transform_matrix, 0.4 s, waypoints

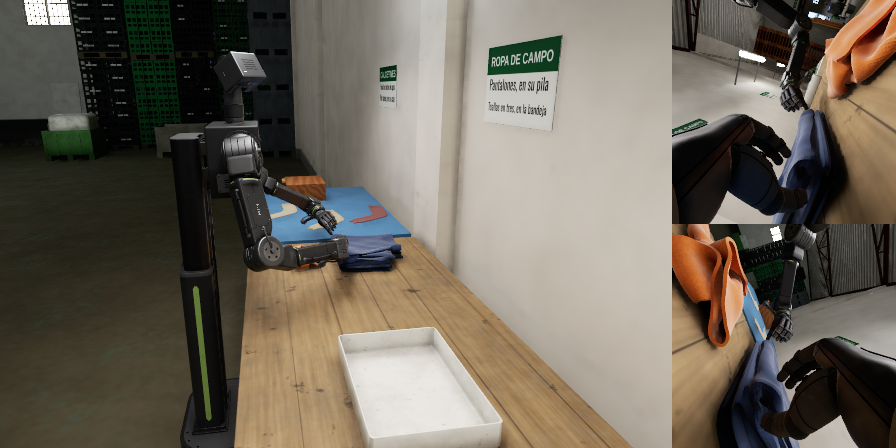R 412 2 871, 43 54 -73, -20 84 51, 36, tips 12 15 105, 17 63 105, 4 64 105, -10 63 102, -23 65 92. L 412 305 870, 47 -54 -70, 13 83 -55, 36, tips 13 -15 105, 17 -63 105, 4 -64 106, -11 -64 102, -24 -65 92. Base. Camera 134 -1649 1470, 15 95 -28, 99 -16 -1
right matrix: -0.881 -0.199 0.429 0.412 0.073 0.840 0.538 0.002 -0.468 0.506 -0.725 0.871; gripper: 0.036; thumb: 0.012 0.015 0.105; index: 0.017 0.063 0.105; middle: 0.004 0.064 0.105; ring: -0.010 0.063 0.102; little: -0.023 0.065 0.092
left matrix: -0.872 0.130 0.472 0.412 -0.168 0.827 -0.537 0.305 -0.460 -0.547 -0.699 0.870; gripper: 0.036; thumb: 0.013 -0.015 0.105; index: 0.017 -0.063 0.105; middle: 0.004 -0.064 0.106; ring: -0.011 -0.064 0.102; little: -0.024 -0.065 0.092
base: 0.000 0.000 0.000

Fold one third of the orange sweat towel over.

right matrix: -0.881 -0.200 0.429 0.405 0.072 0.839 0.539 -0.040 -0.467 0.506 -0.725 0.941; thumb: 0.012 0.014 0.104; index: 0.018 0.063 0.105
left matrix: -0.870 0.132 0.476 0.407 -0.170 0.825 -0.539 0.347 -0.464 -0.550 -0.695 0.940; thumb: 0.012 -0.015 0.105
